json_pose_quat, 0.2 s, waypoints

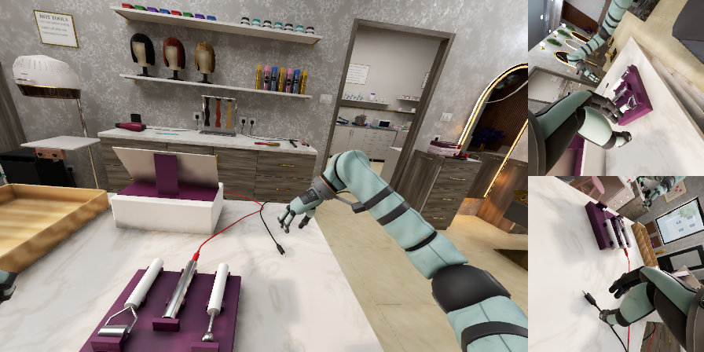R 602 -293 979, 27 -3 -96, 4 100 -2, 30, tips 13 17 105, 20 60 105, 5 60 105. L 472 191 1041, 29 -4 -96, -7 100 -6, 24, tips 13 -21 105, 20 -57 105, 5 -58 106. Base. Camera 233 -34 1282, 86 -37 -36, -36 -93 10
{"right": {"position": [0.602, -0.293, 0.979], "rotation": [0.136, 0.016, 0.990, -0.011], "gripper": 0.030, "thumb": [0.013, 0.017, 0.105], "index": [0.020, 0.060, 0.105], "middle": [0.005, 0.060, 0.105]}, "left": {"position": [0.472, 0.191, 1.041], "rotation": [0.147, -0.041, 0.988, -0.024], "gripper": 0.024, "thumb": [0.013, -0.021, 0.105], "index": [0.020, -0.057, 0.105], "middle": [0.005, -0.058, 0.106]}, "base": [0.000, 0.000, 0.000]}

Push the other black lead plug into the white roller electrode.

{"right": {"position": [0.605, -0.271, 0.964], "rotation": [0.117, -0.010, 0.993, -0.009], "gripper": 0.023, "thumb": [0.013, 0.022, 0.104], "index": [0.020, 0.058, 0.105], "middle": [0.006, 0.058, 0.105]}, "left": {"gripper": 0.025, "thumb": [0.014, -0.021, 0.105], "index": [0.020, -0.058, 0.105], "middle": [0.006, -0.058, 0.106]}, "base": [0.001, 0.001, -0.001]}
